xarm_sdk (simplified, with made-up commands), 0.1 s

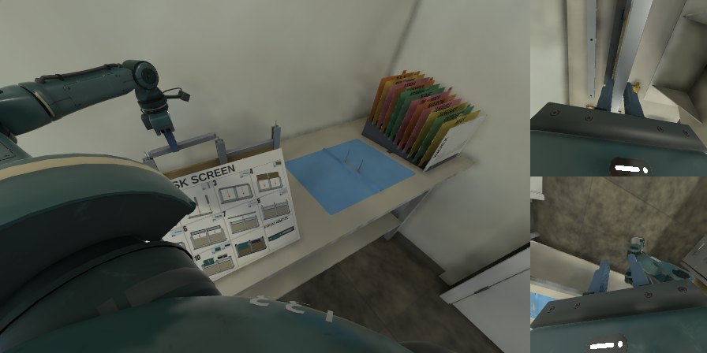R 276 -371 290, 0 0 -100, -96 -28 0, 34. L 294 613 234, 7 -2 -100, -37 -93 0, 19. Base. Head 41 42. Camera 92 55 569, 56 49 -67, 66 -76 0
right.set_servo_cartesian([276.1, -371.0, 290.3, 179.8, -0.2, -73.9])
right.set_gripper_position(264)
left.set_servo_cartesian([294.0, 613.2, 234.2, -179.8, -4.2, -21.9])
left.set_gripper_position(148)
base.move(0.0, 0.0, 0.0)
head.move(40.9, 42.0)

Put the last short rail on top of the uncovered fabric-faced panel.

right.set_servo_cartesian([276.1, -371.1, 290.2, 179.8, -0.2, -73.9])
left.set_servo_cartesian([295.4, 613.1, 229.2, -179.7, -4.3, -21.9])
left.set_gripper_position(71)
base.move(0.1, 0.0, 0.0)
